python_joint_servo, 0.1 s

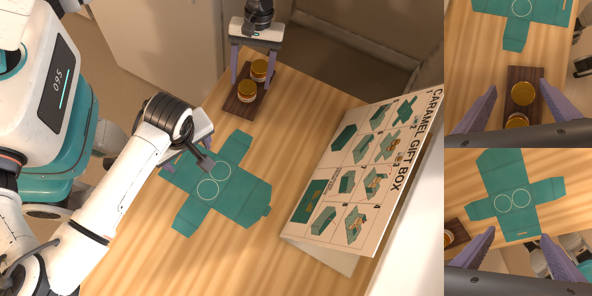R joints 124 37 -105 103 -59 83 -62, 419 -119 182, 0 14 -99, -82 -56 -8, 85. L joints 86 28 -69 66 97 -96 -61, 563 131 108, -6 -34 -94, -98 18 0, 80. Torso joints 311. Base. Camera 526 -416 925, -4 39 -92, 100 3 -3
right.servo_j([2.167, 0.652, -1.831, 1.805, -1.022, 1.456, -1.089])
right.gripper.move(0.085)
left.servo_j([1.505, 0.491, -1.213, 1.147, 1.699, -1.683, -1.068])
left.gripper.move(0.080)
torso.move(0.311)
base.move(0.000, 0.000, 0.000)

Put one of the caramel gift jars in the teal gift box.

right.servo_j([2.185, 0.798, -1.902, 1.916, -1.063, 1.390, -0.860])
left.servo_j([1.507, 0.491, -1.212, 1.147, 1.700, -1.684, -1.067])
torso.move(0.310)
